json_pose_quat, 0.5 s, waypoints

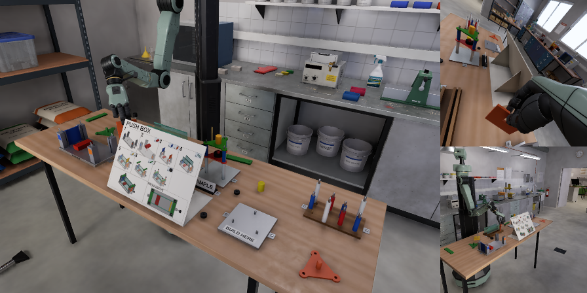R 363 433 203, -2 -3 -100, -7 100 -3, 0, tips 19 47 148, 31 66 150, 8 66 150, -13 51 68. Base. Camera 260 1666 734, -24 -84 -49, -96 26 2
{"arm": {"position": [0.363, 0.433, 0.203], "rotation": [0.013, 0.032, -0.999, 0.013], "gripper": 0.000, "thumb": [0.019, 0.047, 0.148], "index": [0.031, 0.066, 0.150], "middle": [0.008, 0.066, 0.150], "ring": [-0.013, 0.051, 0.068]}, "base": [0.000, 0.000, 0.000]}

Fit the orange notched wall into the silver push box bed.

{"arm": {"position": [0.466, 0.423, 0.216], "rotation": [0.002, 0.305, -0.952, 0.001], "thumb": [0.021, 0.058, 0.145], "index": [0.030, 0.061, 0.148], "middle": [0.007, 0.061, 0.148]}}
